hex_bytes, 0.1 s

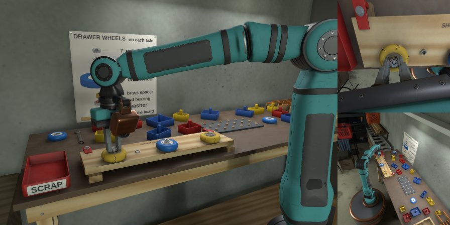R -164 265 652, 1 100 0, 79 -1 62, 20. Base. Camera 345, 0 24 97, 100 -1 0

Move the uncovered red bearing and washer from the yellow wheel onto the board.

7FF8017F281D813AA1FF9800800800
